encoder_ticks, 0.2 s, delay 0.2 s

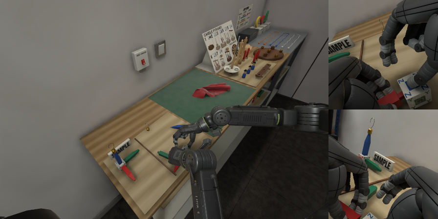R joints 46 19 -70 84 77 -34 -2, 484 110 906, -20 49 -85, 62 73 27, 31, tips 13 18 105, 20 61 105, 5 61 105, -8 34 56, -18 33 50. L joints -4 6 -20 122 -18 -80 62, 451 133 880, 20 -26 -95, -81 -59 -1, 10, tips 13 -25 104, 21 -47 105, 5 -48 106, -9 -36 47, -18 -35 43. Torso joints 791. Camera 151 293 1460, 70 -25 -67, -40 -91 -7
2576,2268,1254,3003,2926,1666,2030,31,13,18,105,20,61,105,5,61,105,-8,34,56,-18,33,50,1998,2122,1821,3431,1843,1134,2750,10,13,-25,104,21,-47,105,5,-48,106,-9,-36,47,-18,-35,43,791

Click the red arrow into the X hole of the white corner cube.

2568,2265,1252,2997,2925,1675,2022,39,8,10,105,20,61,105,5,60,106,-9,34,55,-18,33,50,1989,2130,1829,3444,1852,1134,2747,0,16,-47,96,18,-35,100,5,-39,101,-9,-36,47,-18,-35,43,791
